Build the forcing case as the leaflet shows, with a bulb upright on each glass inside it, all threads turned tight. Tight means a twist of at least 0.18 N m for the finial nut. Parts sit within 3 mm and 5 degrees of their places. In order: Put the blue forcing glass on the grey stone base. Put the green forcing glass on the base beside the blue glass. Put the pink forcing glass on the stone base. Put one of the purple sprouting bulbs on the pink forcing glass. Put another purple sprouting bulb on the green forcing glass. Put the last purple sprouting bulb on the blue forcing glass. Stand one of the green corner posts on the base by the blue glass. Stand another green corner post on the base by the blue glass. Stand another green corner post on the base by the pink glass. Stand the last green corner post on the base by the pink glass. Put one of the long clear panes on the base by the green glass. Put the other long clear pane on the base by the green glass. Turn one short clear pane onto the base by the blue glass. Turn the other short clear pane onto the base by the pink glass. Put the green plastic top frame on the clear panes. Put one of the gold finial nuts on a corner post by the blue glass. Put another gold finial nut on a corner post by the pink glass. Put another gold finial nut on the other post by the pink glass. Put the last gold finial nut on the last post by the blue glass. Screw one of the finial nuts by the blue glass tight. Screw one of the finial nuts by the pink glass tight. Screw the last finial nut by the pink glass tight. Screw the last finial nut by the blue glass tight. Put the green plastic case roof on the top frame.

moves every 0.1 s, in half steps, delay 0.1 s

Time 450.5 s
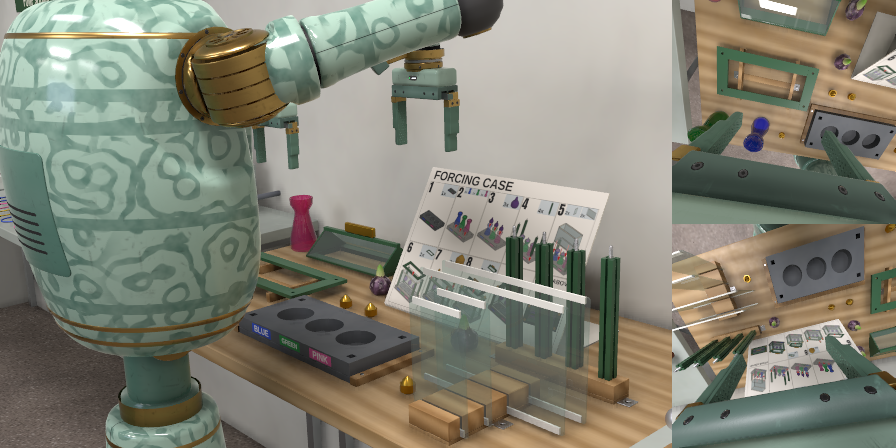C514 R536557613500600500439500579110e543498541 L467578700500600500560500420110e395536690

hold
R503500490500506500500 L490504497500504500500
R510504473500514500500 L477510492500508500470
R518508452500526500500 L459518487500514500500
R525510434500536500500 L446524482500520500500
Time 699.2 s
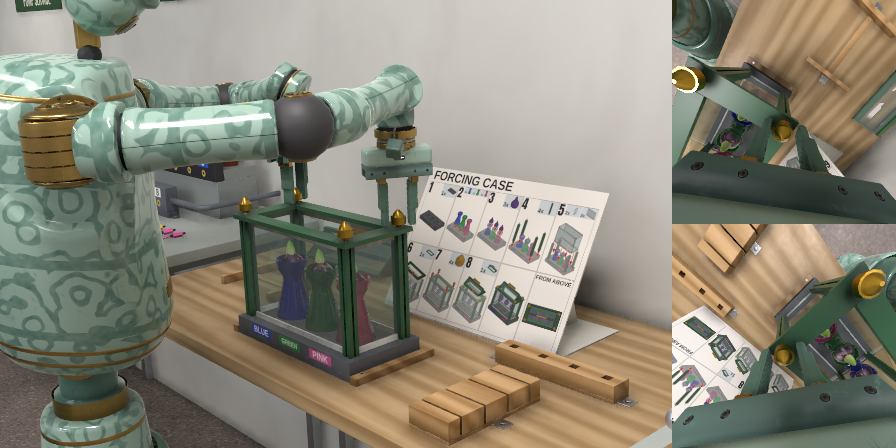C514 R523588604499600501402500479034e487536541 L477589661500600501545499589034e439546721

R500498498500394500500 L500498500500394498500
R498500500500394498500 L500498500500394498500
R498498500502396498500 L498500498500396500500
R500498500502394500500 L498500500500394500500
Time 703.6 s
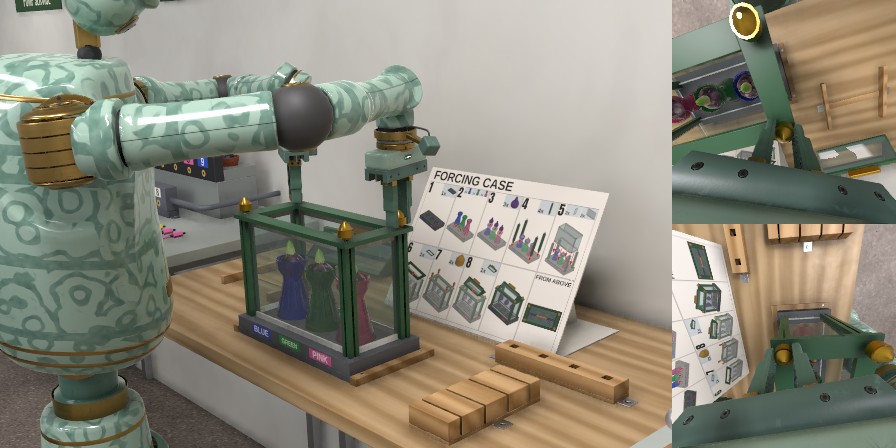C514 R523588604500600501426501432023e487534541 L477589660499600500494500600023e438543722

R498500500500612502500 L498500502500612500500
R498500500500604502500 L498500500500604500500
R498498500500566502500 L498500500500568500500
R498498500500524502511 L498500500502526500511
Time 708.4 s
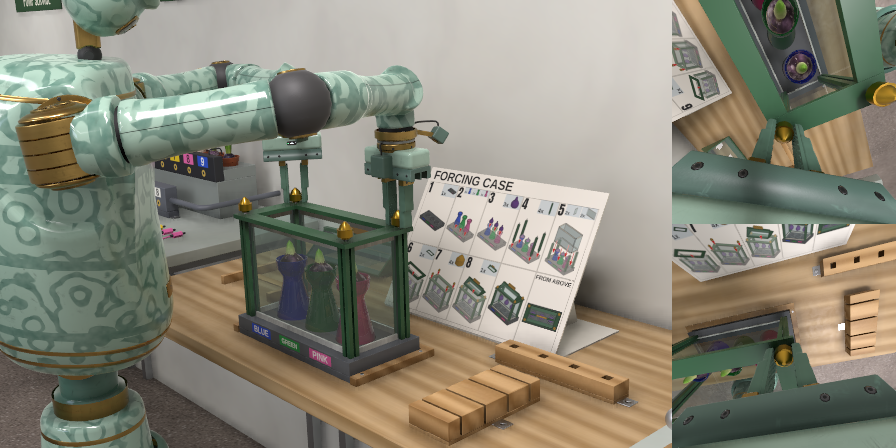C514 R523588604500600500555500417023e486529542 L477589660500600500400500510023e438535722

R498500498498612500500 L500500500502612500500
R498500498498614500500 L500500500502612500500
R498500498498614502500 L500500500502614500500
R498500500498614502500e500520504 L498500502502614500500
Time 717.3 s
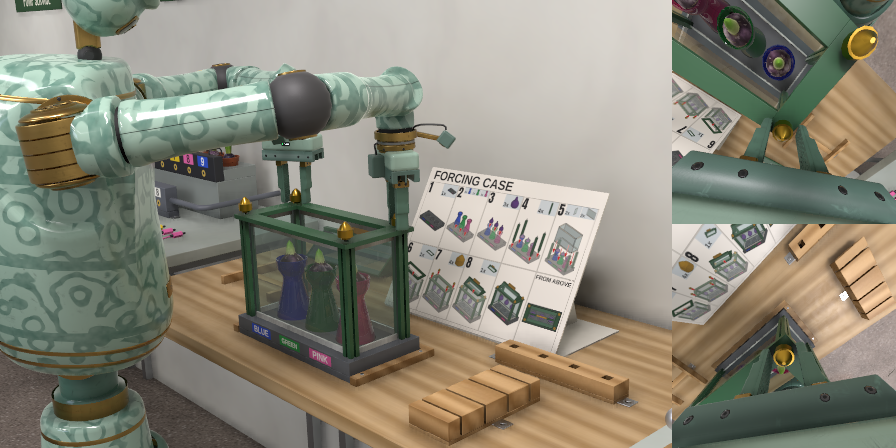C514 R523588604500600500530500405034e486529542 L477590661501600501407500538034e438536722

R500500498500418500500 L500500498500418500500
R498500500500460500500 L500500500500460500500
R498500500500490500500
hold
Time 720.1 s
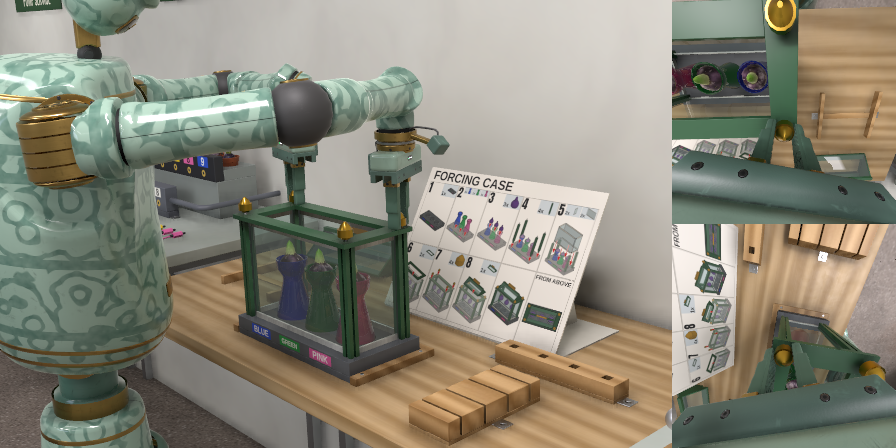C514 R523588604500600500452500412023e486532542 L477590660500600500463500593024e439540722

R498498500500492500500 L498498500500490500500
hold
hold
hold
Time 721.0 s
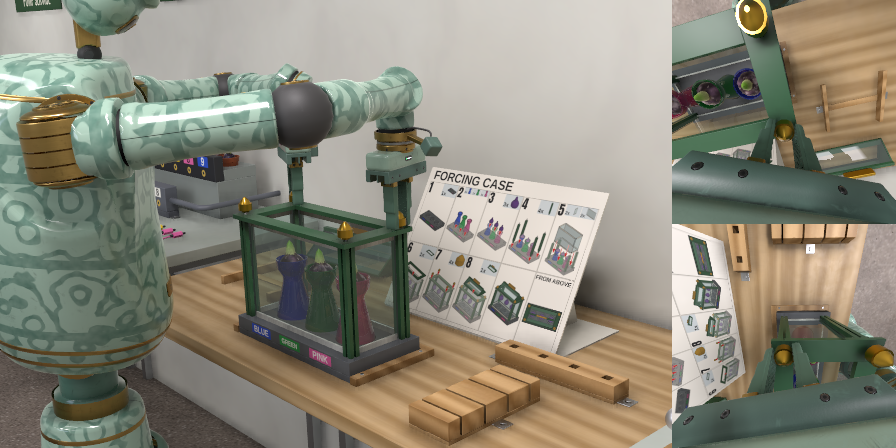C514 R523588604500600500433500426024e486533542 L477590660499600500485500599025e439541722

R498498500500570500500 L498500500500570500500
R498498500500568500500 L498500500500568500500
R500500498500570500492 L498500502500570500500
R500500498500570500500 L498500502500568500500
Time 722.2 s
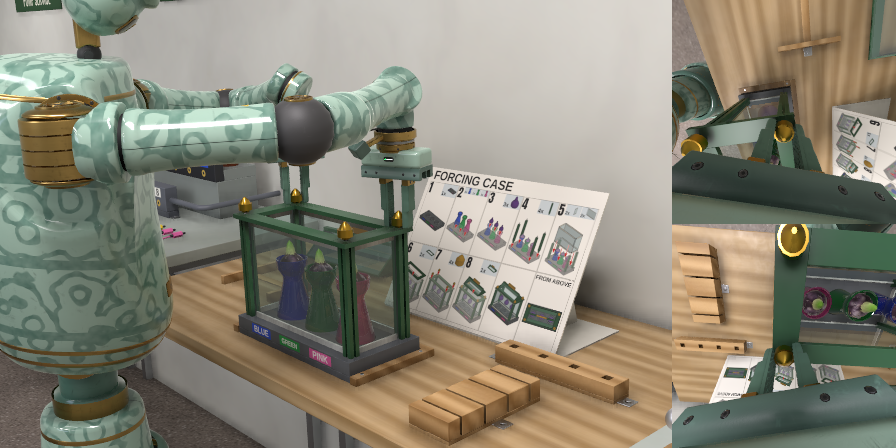C514 R523588604500600500420500559024e487538542 L477590660500600500597500525024e439550720

hold
hold
R498500500500500500512 L500500502500502500512
hold
hold
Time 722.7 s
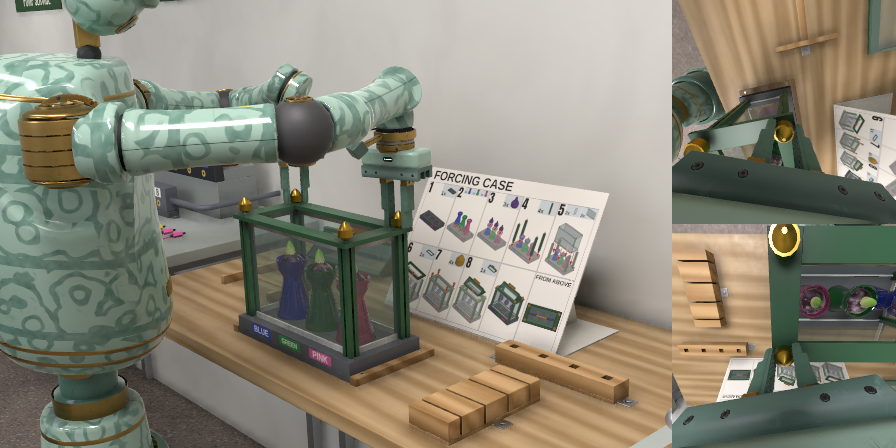C514 R523588604500600500421500561034e487538541 L477590660500600500597500523026e439550720

R500498500
R500488500 L498488498
R500470500 L498470498
R498452500 L498452500
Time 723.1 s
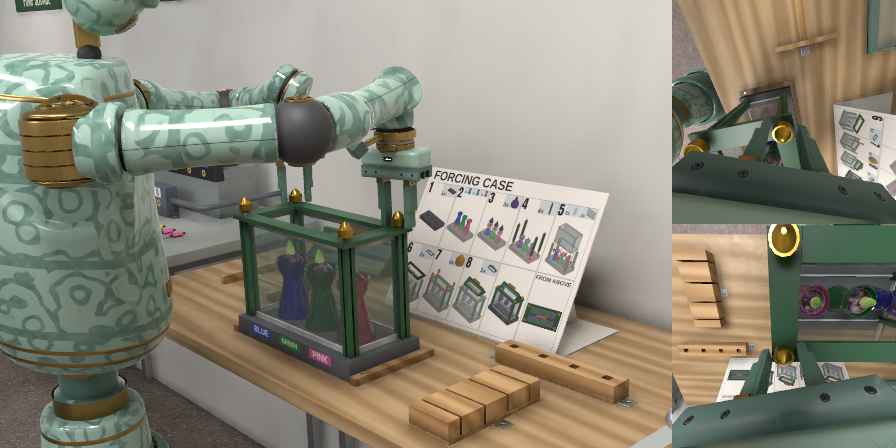C514 R523588604500600500421500561035e487538542 L477589660500600500597500523036e439550720

R498442500 L498440500
R500442500 L500442500
R500456500 L500456500
R498474498 L500474498
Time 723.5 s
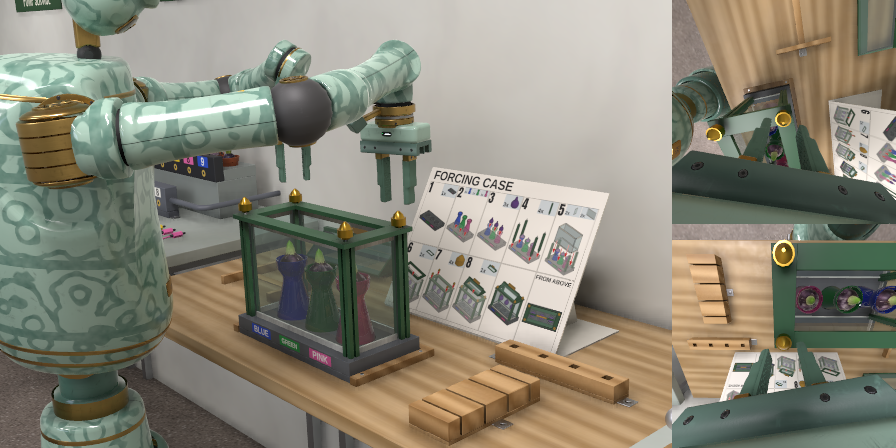C514 R523576604500600500421500561035e486531542 L477578660500600500597500523036e441542720

R498488498 L500488498
L498496500
hold
hold
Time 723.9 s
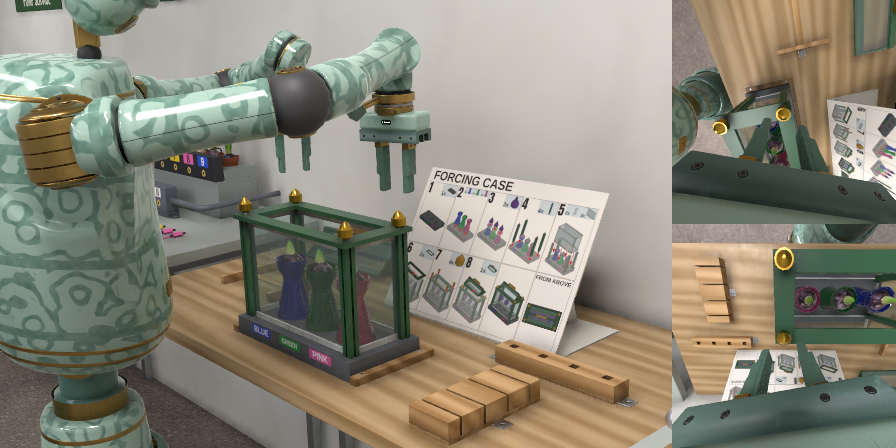C514 R522573604500600500421500561035e486529542 L477574660500600500597500523036e441540720

B498502500
B492507500
R498498502 B483514500
B475520500
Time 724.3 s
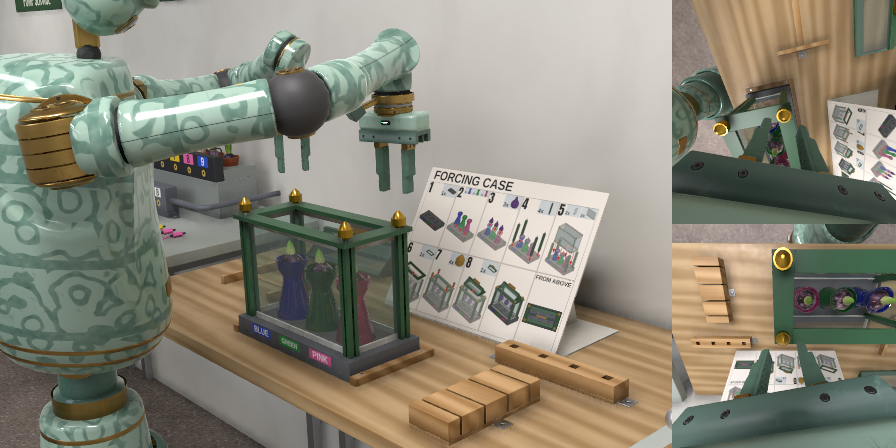C514 R522573605500600500421500561035e484529543 L476574661499600500597501523036e440540721

R492496505500500500500 B471524500
R496498500 B469526500
B469526500
B471524500
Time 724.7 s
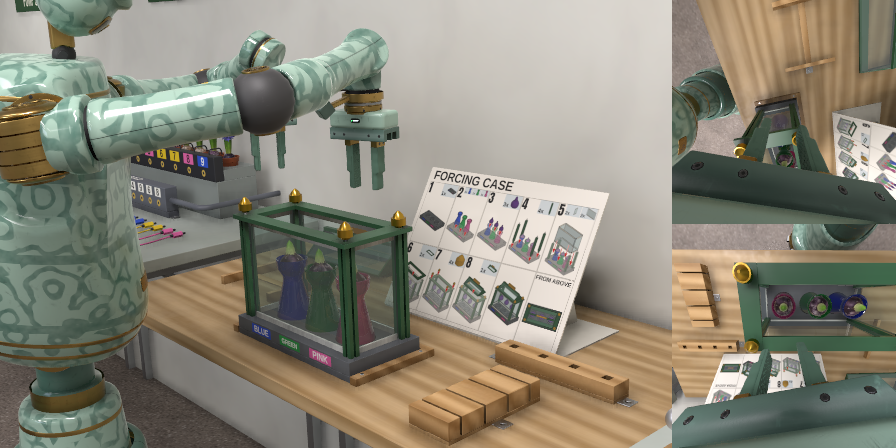C514 R508573614499600500421499561035e472529552 L463574670500600500597500523036e427540730

B477519501
B486512501
hold
hold
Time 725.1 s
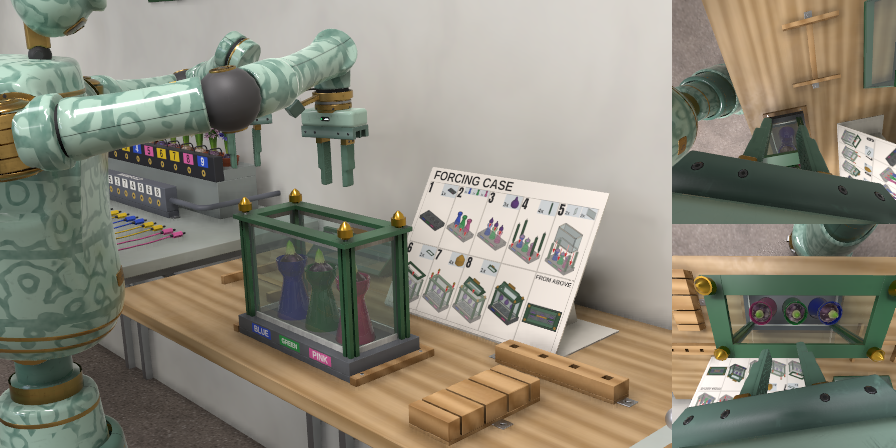C514 R497573622500600500421500561035e461529560 L452574678500600500597500523036e416540737

L504500496
hold
hold
hold
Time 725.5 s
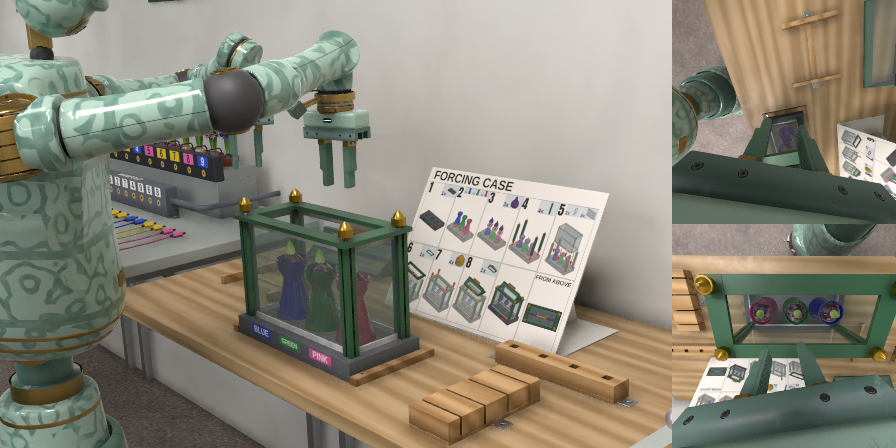C514 R498573621499600500421499561035e462529560 L453574677499600500597500523036e416540737

hold
hold
hold
R498498500500496500500 L498498500500496500500
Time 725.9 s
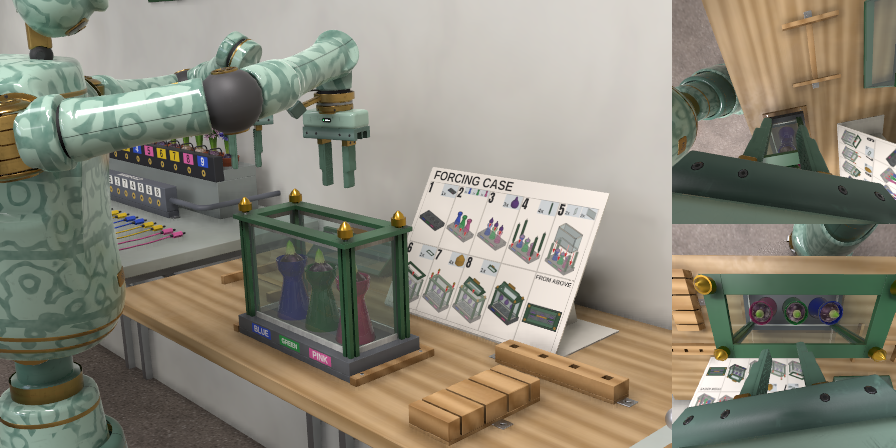C514 R498573621499600500421499561035e461529560 L453574677499600500597501523036e416540737

R500498494500480500500 L500498494500480500500
R501498488500460500500 L501498488500458500500
R501498482500438500500 L500498480500436500500
R498496478500422500503 L500496478500422500503
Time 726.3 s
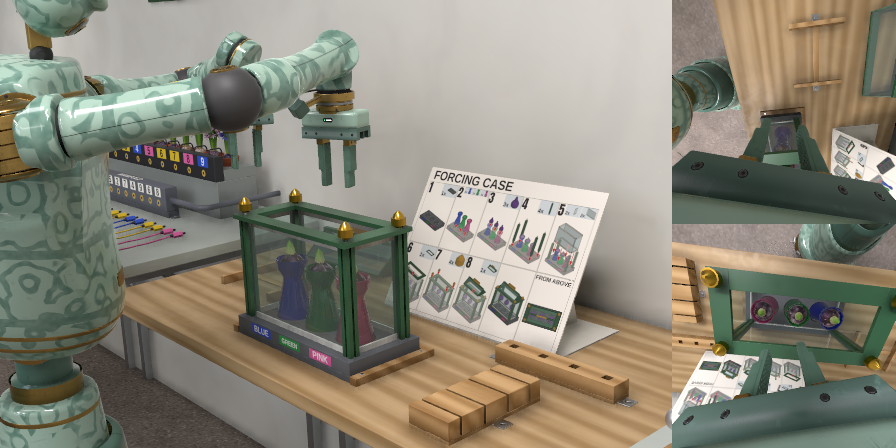C514 R498573620499600500412499548035e461528558 L453574676499600500593501538036e417538737

R500496476500414500500 L500496476502412500500
R500496474500410500500 L500496476502410500500
R500496474500412500500 L500496476500410500500
R500496476500410500500 L500496476500410500500
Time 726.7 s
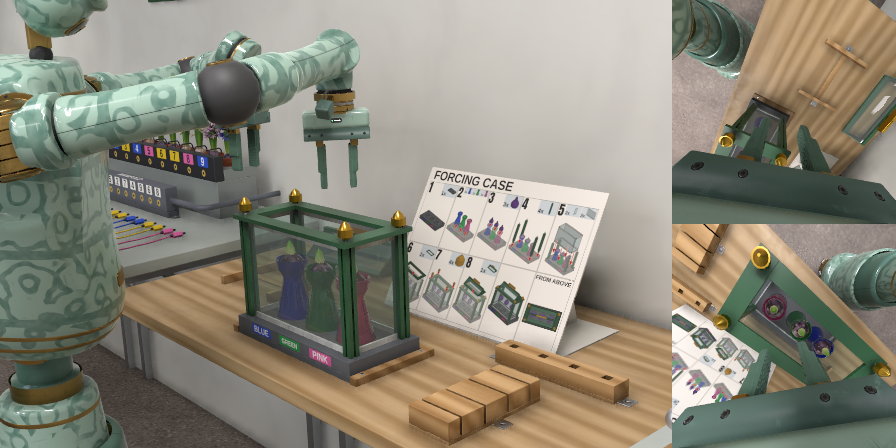C514 R498572615499600500401499488038e461525554 L453574671499600501553500585039e420532735

R500496476500410500500 L500496476500410500500
R500496476500410500500 L500496476500410500500
R500496476500412500500 L500496476500410500500
R500496476500412500500 L500496474500410500500
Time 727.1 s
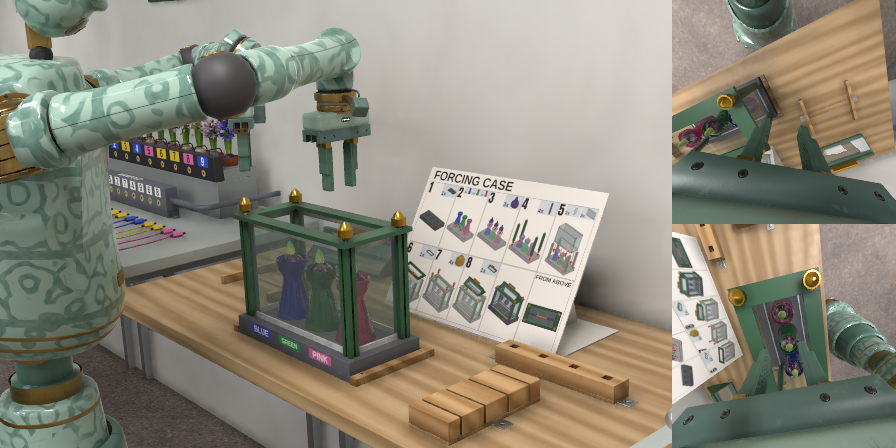C514 R499572610499600500429500429038e461522549 L453573666499600501488499599039e422525732

R500496476500410498500 L500496474500408500500
R500496474500410500500 L500496476502408500500
R500496476500410500500 L500496476502410500500
R500496476500410500500 L500496476500410500500
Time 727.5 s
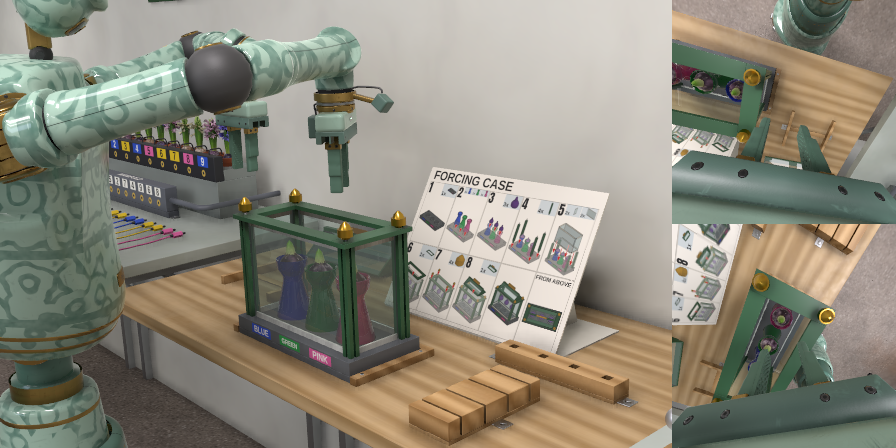C514 R499571605500600500487500401038e460519544 L454573661499600501429499571039e425518728

R500496476500410500500 L500496476500408500500
R502496474500410500500 L500498476500408500500
R500498476500410500500 L500498474500410498500
R500500476500410500500 L500498474500410500500
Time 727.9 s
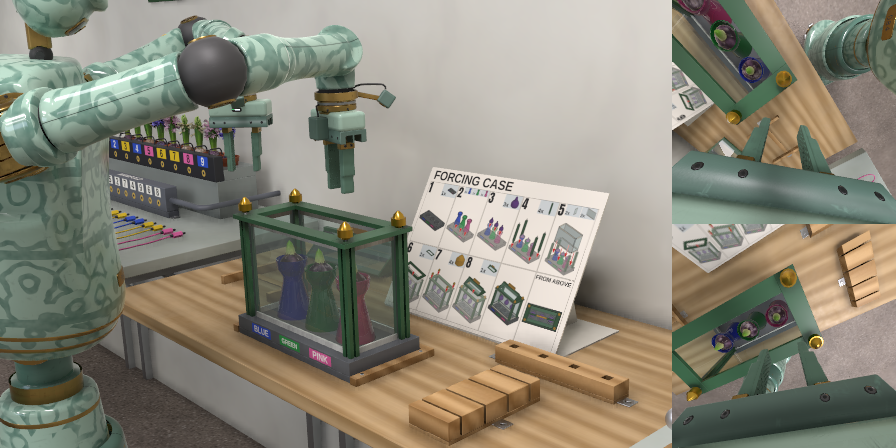C514 R499571600500600500551500414038e459517540 L454572656499600501401499511039e426510723

R500500476500410500500 L500498476500410500500
R500500474500410500500 L500500476500410500500
R500502476500412500500 L500502476500410500500
R500502476500410500500 L500504476500408500500
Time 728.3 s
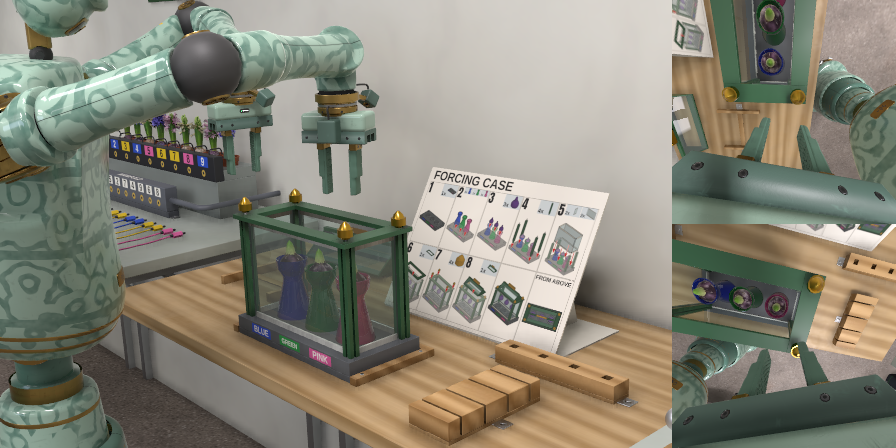C514 R500571595500600500593500464038e457515536 L454572651500600501415500447039e427502716

R500504476500410500500 L500506476500408500500
R500508476500412500500 L500508476500412500500
R500514478500416500500 L500512476500416500500
R500520480500424500500 L500518478500424498500
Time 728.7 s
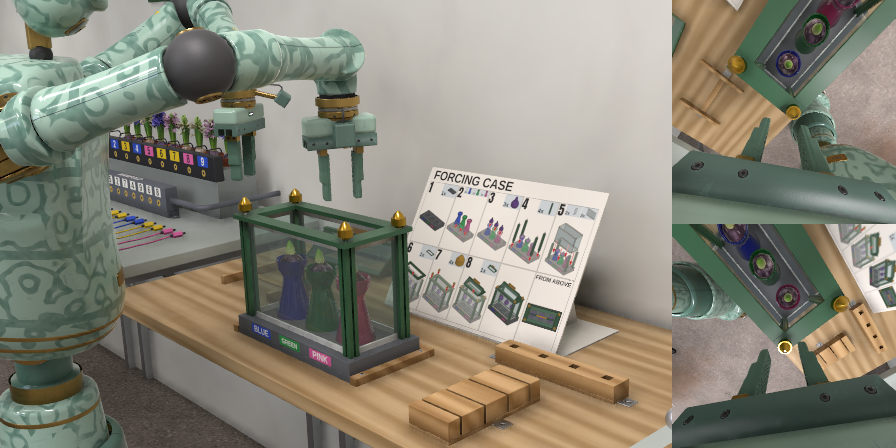C514 R500572589500600500595500530038e456514532 L454574646499600501468501405039e427495708

R499524484500444500500 L499524484500442498500
R499524490500466500500 L499524492500466500500
R500514496500484500500 L498516496498484500500
R500504500
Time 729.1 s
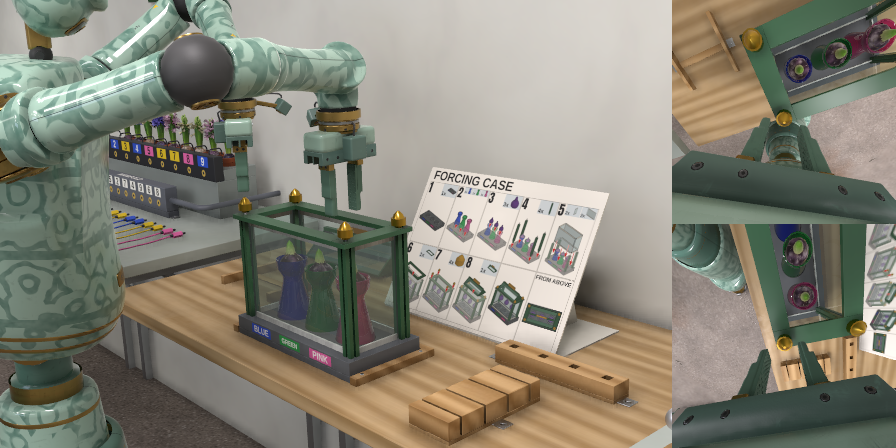C514 R500577586500600500575500567038e456516529 L454579642500600501511501401039e428491702

hold
hold
R498518500 L500516500502502500500
R500536500 L500536502
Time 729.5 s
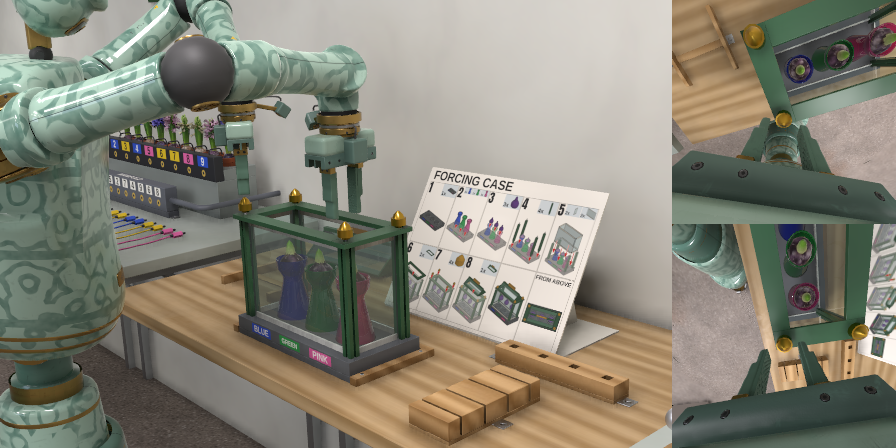C514 R500578586500600500573500568038e456517529 L454579642500600500513500401039e428491702

R500542500 L500542502
R500536500 L498536500
R498522500 L498520500
L498506500
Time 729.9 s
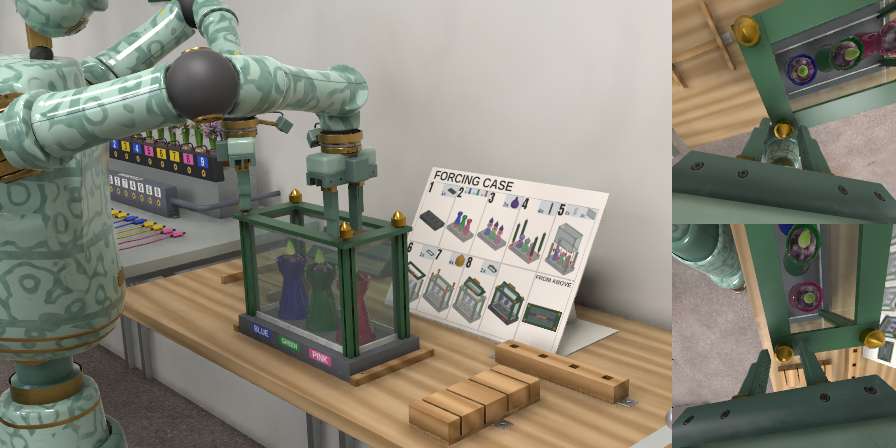C514 R500586586500600500573500568038e457521529 L455587642500600501512501401039e432495700

hold
R498500500500500500480 L498498500500500500480
hold
hold
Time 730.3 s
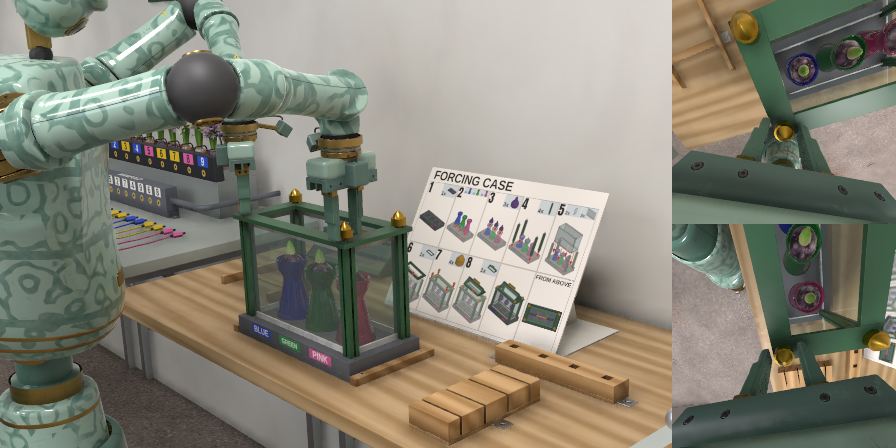C514 R500587586500600500573500568025e457521529 L454588642500600501512501401034e432495700

hold
R500500500500508500492 L500500500500508500500
R500500500498546500500 L500500500500546500492
R498500500498588500500 L500500500500588500500e510530521
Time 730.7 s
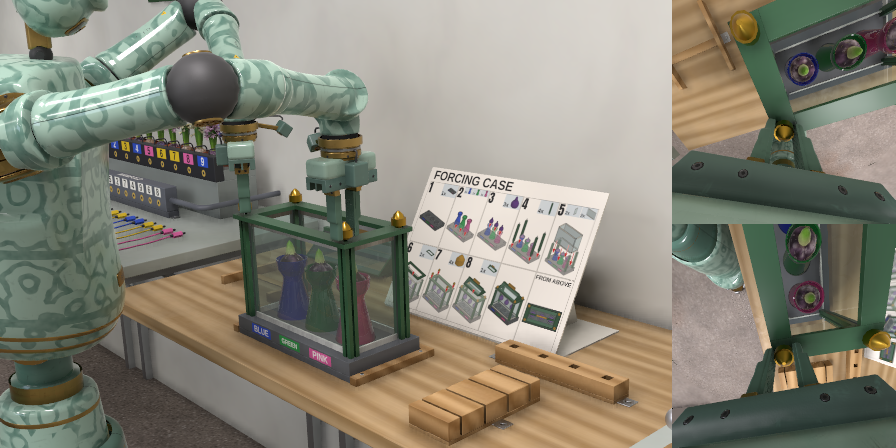C514 R500587586500600500575500566024e457522529 L454588642500600501510501400025e433496700

R498500500500610500500 L500500500500610500500
R498500498500612502500 L500500500500612498500
R498500500500612502500 L500500502500612498500
R498500500500614502500e502518496 L500500502500614500500
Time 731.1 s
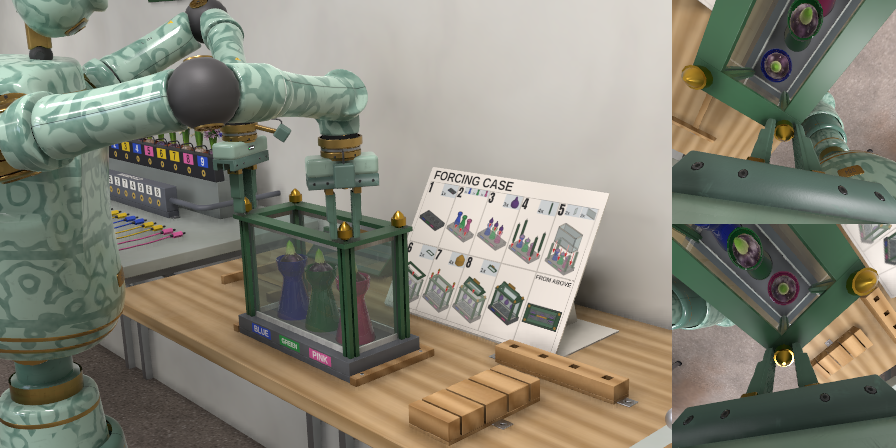C514 R500587586500600500600500500024e457523528 L454588642501600501441501419025e435503705

R498500500500614502500 L500500502500612500500
R498500500500614502500 L500500500500612500500
R498500500500612502500 L500500500500612500500
R498500500500612502500 L500500500500612498500
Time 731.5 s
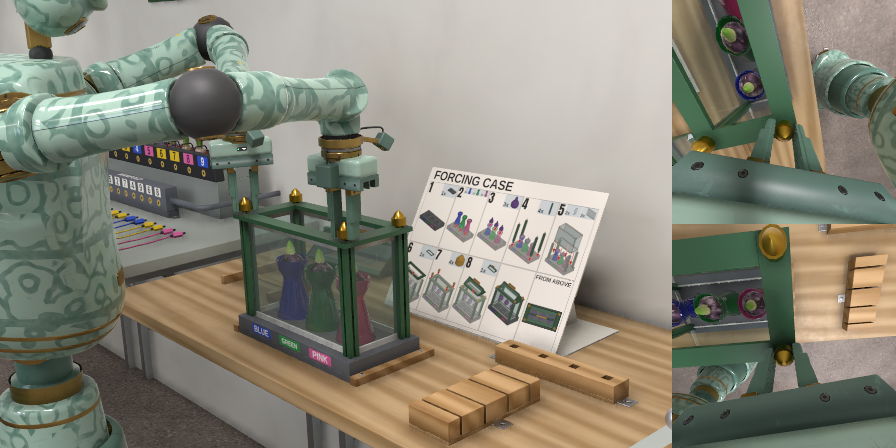C514 R500587586500600500566500425024e458526527 L454588642501600500400501490025e437513710

R498500500500614502500 L500500502500614498500
R498500500500612502500 L500500502500612500500
R498500500500612500500 L500500502500612500500
R498500500500614500500 L500500502500614500500
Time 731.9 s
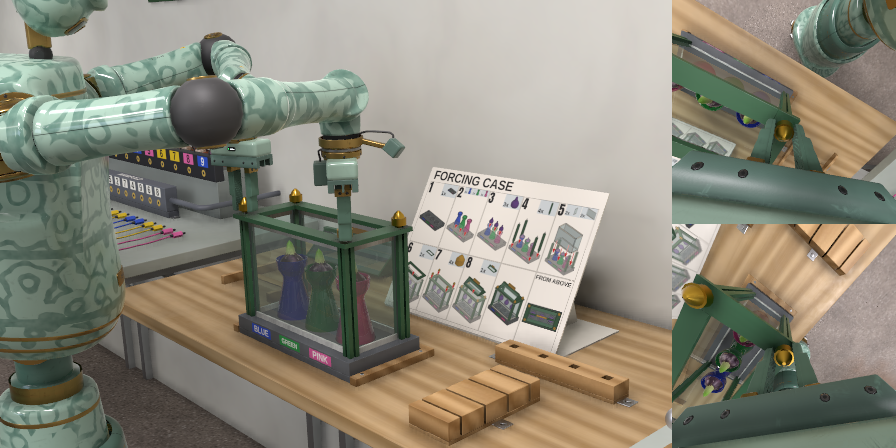C514 R500587586500600501489501401024e458529527 L454588642500600500426501567025e438521713

R498500502500612500500 L500500502500612500500
R498500502500604500500 L498500502500604500500
R498500502502566500500 L498500502500566498500
R498500500502526500510 L498500500500526500510
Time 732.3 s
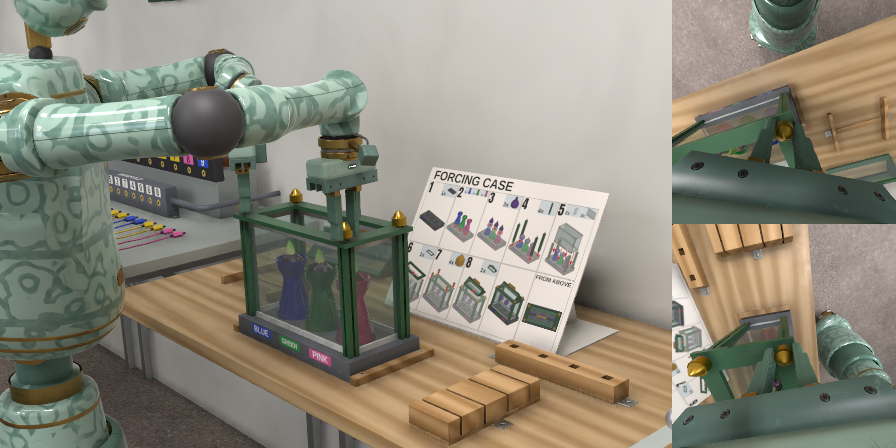C514 R500587586500600500420500440024e458532527 L454588642500600499498501600025e439529714

R498498500500504500509 L500500500500504500509
hold
hold
R500500500502492500500 L498500500500492500500
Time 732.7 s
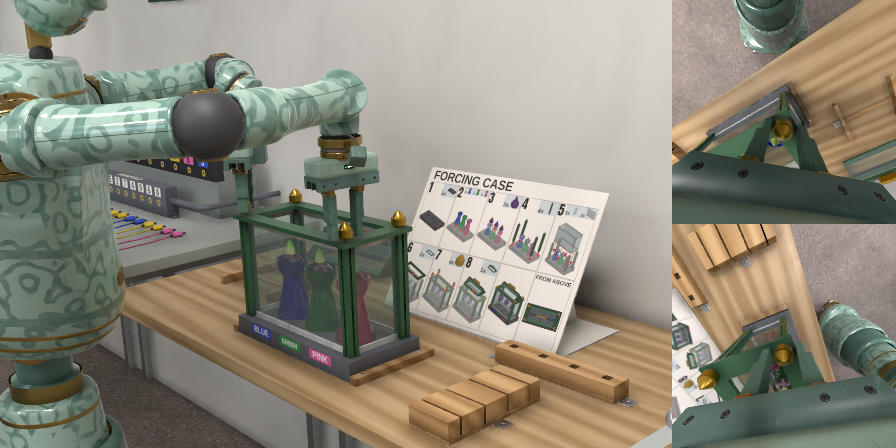C514 R500587586500600500414500449033e458533527 L455588642500600499509501600034e439531714

R500500500502456500500 L498500498500456500500
R498500500500418500500 L498500498500418500500
R498498500500400500500 L498498500500398500500
R498498500500394500500 L498498500500394500500
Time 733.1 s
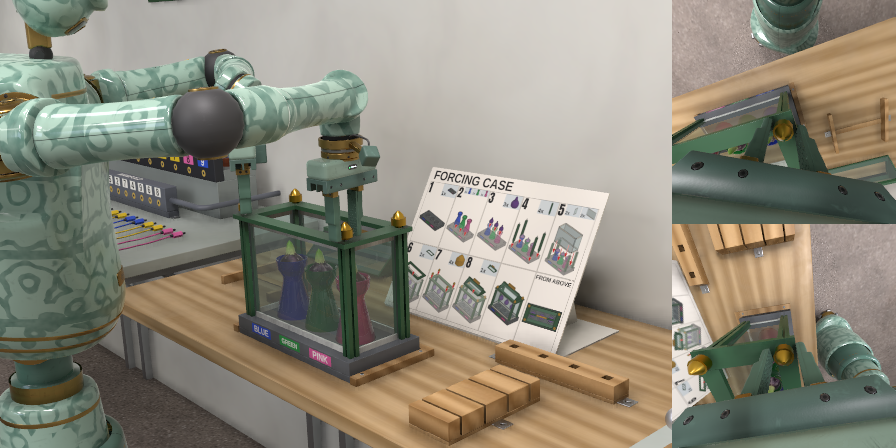C514 R500587586500600501434501425033e458532527 L454589642500600499478501598034e438528714

R500498500500394498500 L500498500500394502500
R500498500500394498500 L500498500500394502500
R498498500500394500500 L500498500500394500500
R498500500500394500500 L498500498500396500500
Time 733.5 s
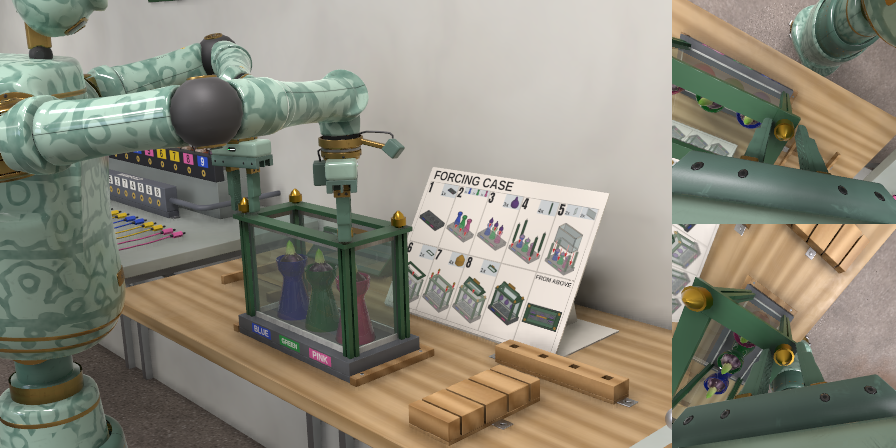C514 R500587586500600501506501400033e458528527 L455588642500600500415501553034e438520712

R500498500500396500500 L498500498500396500500
R500500498500396500500 L498498500500396500500
R500498498502394500500 L500498500500394500500
R498498500502396500500 L498498500500396502500
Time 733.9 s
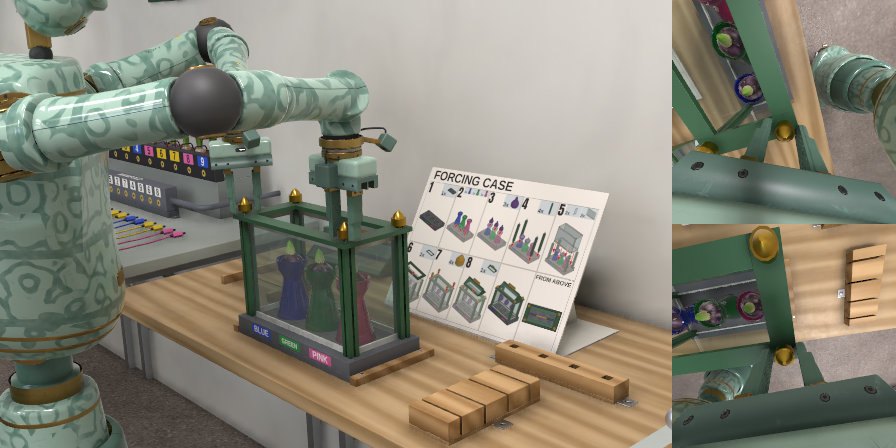C514 R500587586499600500575501434033e458526528 L454589642501600500403501478034e436512710

R498498500500396498500 L498498500500396502500
R498500500500394498500 L498498500500394500500e488454477
R500498500500394500500 L498498500500394500500
R498500498500394500500 L498498498500394500500
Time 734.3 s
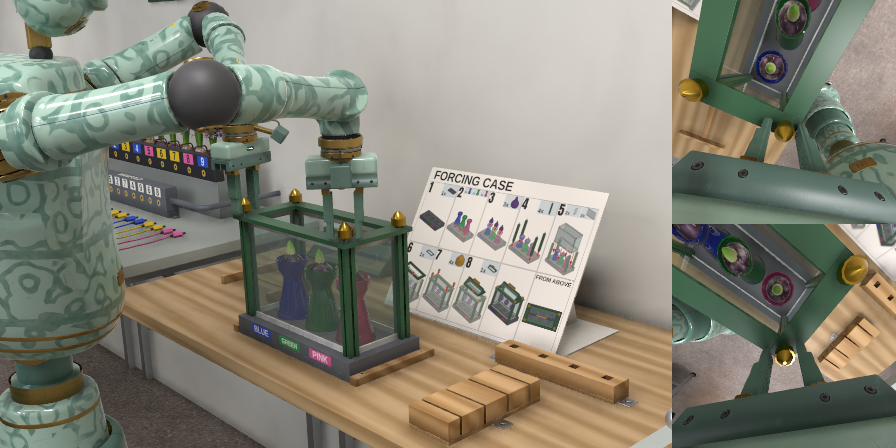C514 R500587586500600500600500506033e457523528 L454589643501600501446501416034e435503705

R500498500500394500500 L500498498500394500500
R500498500500394500500 L500500500500396500500e490470479
R498498500500394500500 L498500500500394500500e495484488
R498500500500402500500 L498500500500402500500e498494496
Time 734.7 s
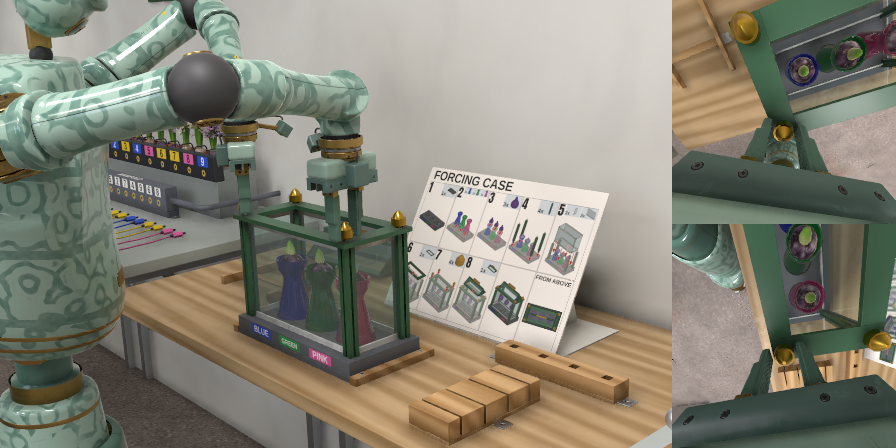C514 R500587586500600500566500575033e457521529 L455588642500600501522501402034e432495699

R500500500500438500500 L498498500500438500500
R500498500500476500500
hold
hold
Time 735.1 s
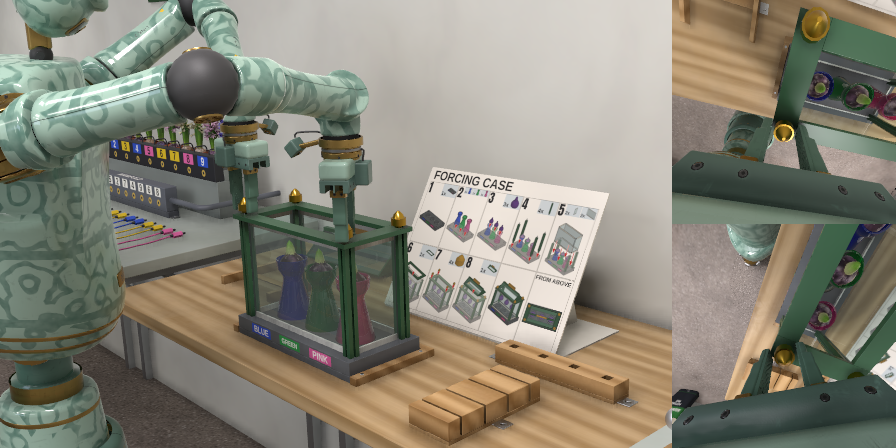C514 R500587586500600500524500597033e457520529 L454588642500600501564501423034e432493698

R498500500500502500485 L500500500498500500485
hold
L500500500500500500500
hold
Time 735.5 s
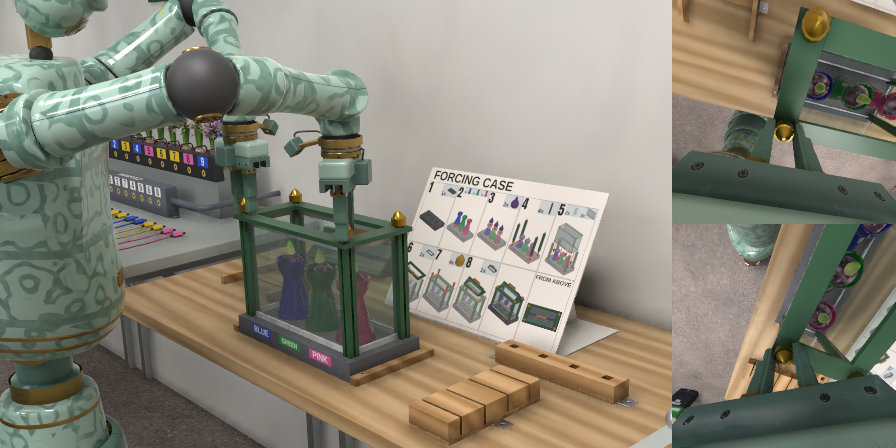C514 R500587586500600500525500597025e457520529 L454588642500600501564501423025e432494699

R498500500500508500492 L498500500500508500500
R500500500500546500500 L498500500500546500492
R500500500500588500500 L498500500500588500500
R500500500500610500500 L498500500500610502500
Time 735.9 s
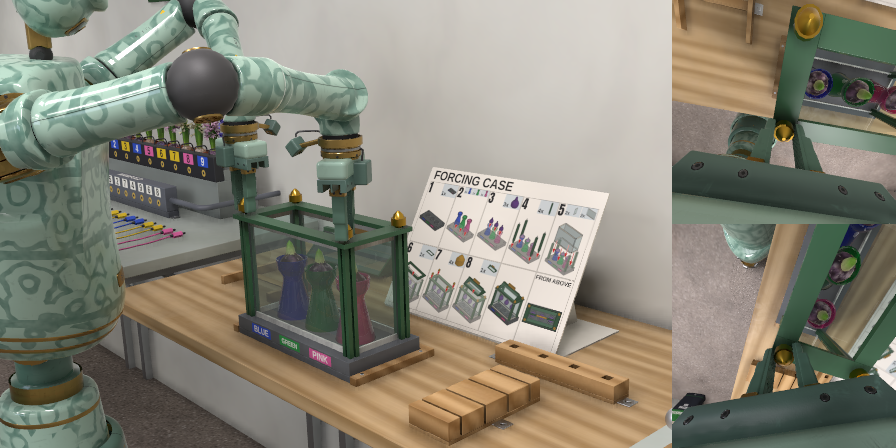C514 R500587586500600500538500593024e457521529 L454588642500600501553501415025e432495700

R498500500500612500500 L500500502500612502500
R498500500500612498500 L498500502500612502500
R498500500500612500500 L498500502500612500500
R500500500500614500500 L498500500500614500500
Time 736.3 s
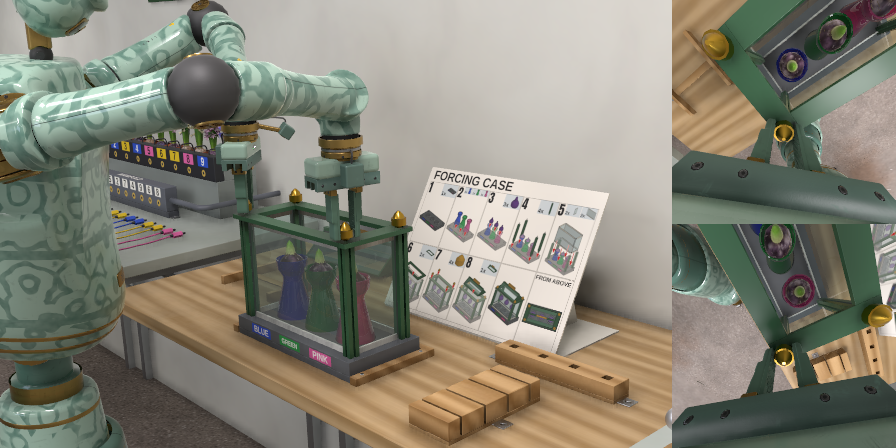C514 R500587586500600500593500536024e457522528 L454588642499600501474501403025e435505706

R500500500498612500500 L500500500500612502500
R498500498498612500500 L500500502500612502500
R498500498500614500500 L500500502500612502500
R498500500500614500500e502518496 L498500502500614500500
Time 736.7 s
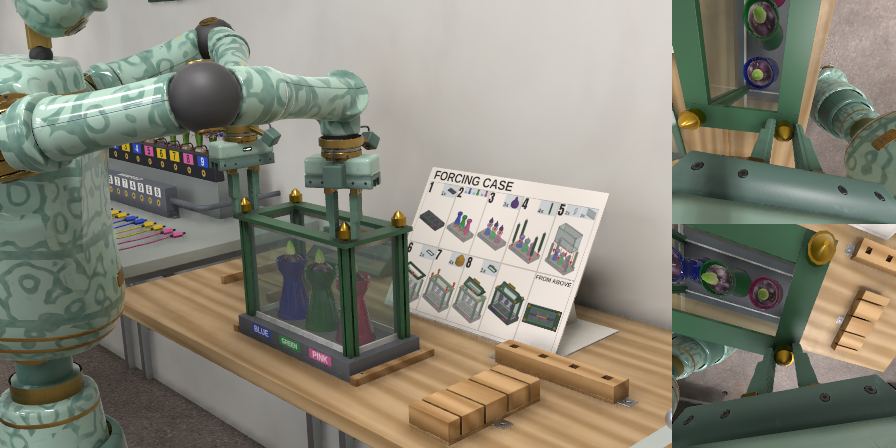C514 R500587586500600500589500455024e458524528 L454588642499600501411500455025e437514710

R498500500500612500500 L500500502500612500500
R498500500500614500500 L500500502500614502500
R498500500498614500500 L500500502500614502500
R498500500498614500500 L500502502500614502500
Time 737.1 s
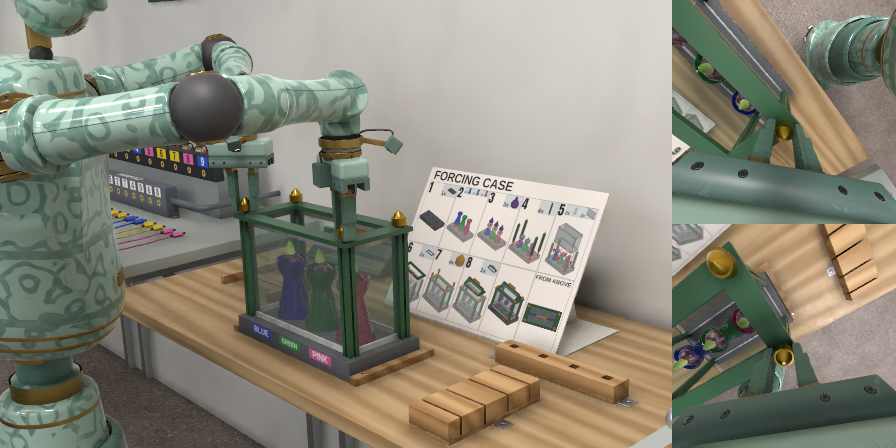C514 R500587586500600500526500403024e458528527 L454588642500600502407500536025e439522712

R498500500500614500500 L500502502500614502500
R498500500500612500500 L500502502502610502500
R498500500500612500500 L500502502502612502500
R498500500500612500500 L500502502500612502500
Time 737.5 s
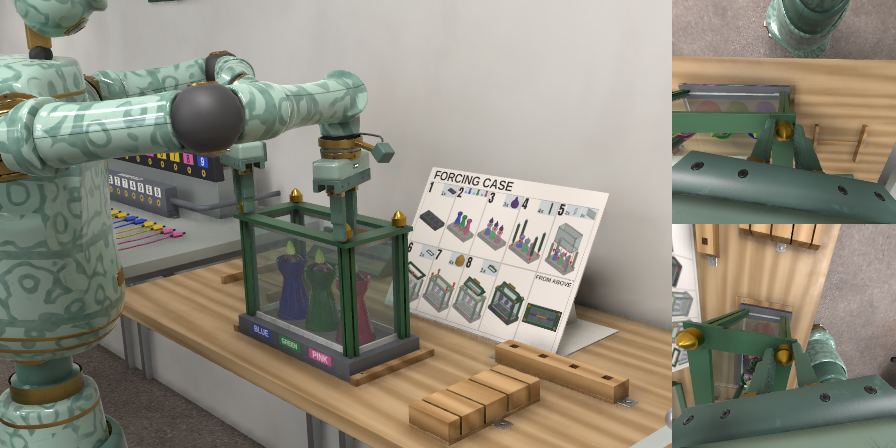C514 R500587586500600500445500417024e458531527 L454588642500600501465499594025e439531713

R498500500500606500500 L500502502500604502500
R498500500500566500500 L500502502502566500500
R498500500500524502510 L500502502502524500510
R498500500500504502509 L500502502502504500509
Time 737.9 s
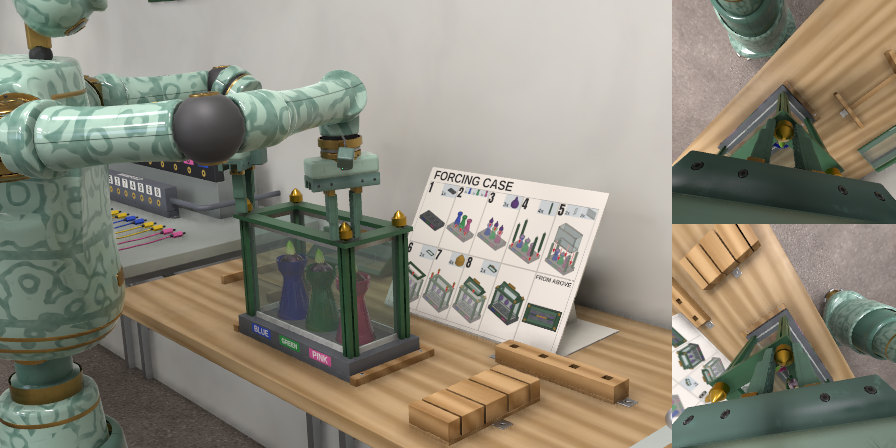C514 R500587586500600500404500471024e458534527 L454588642500600501533499594025e440537713

hold
hold
R500498500500492498500 L498498498500492500500
R500498500500456498500 L498498498500456500500
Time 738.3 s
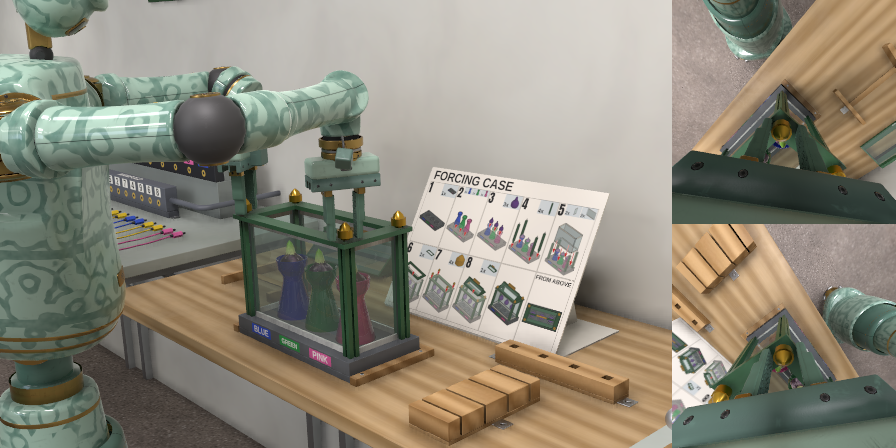C514 R500587586499600500404499473033e458534527 L455589643500600502535498594034e440537713

R500498500500418500500 L498498500500416498500
R498498500500398500500 L498498500500396498500e498470500
R498500500500394500500 L498498500500394498500
R498500500500394500500 L498498500500396500500
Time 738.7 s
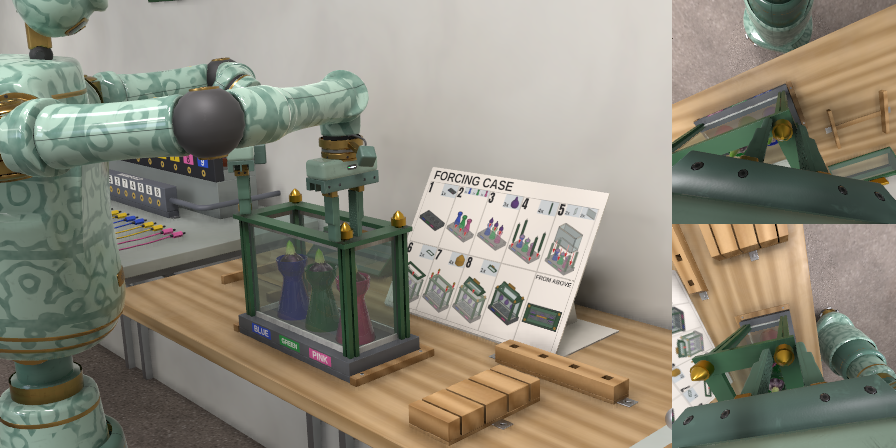C514 R500587586500600500429500430033e458532527 L454589642500600502484498599034e440532713

R500500498500394500500 L500498500500394500500
R500498500500392500500 L500500498500394500500
R498498500500394500500 L498500498500394498500
R498498500500396500500 L498498500500396498500
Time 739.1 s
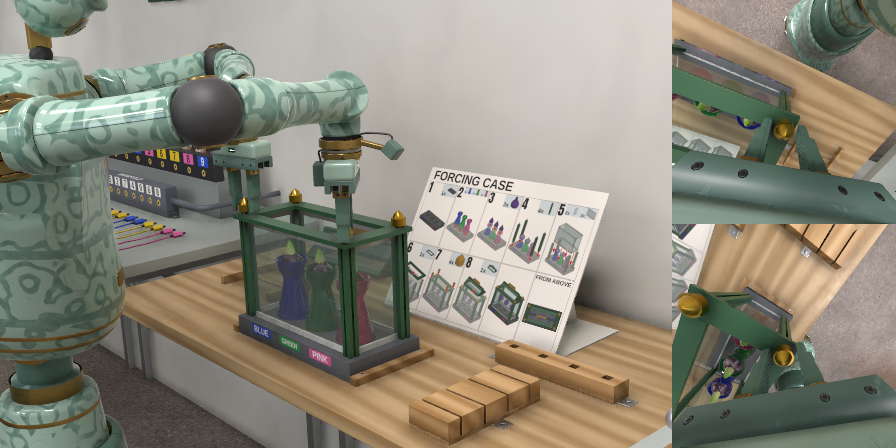C514 R500587586499600500500500400033e458528527 L455589642500600502419499559034e439525712

R498498500500394500500 L498498500500394500500
R500500500500396500500 L498498498500396500500
R500498498500396500500 L498498498500396500500
R500498498502394500500 L498498500500396500500
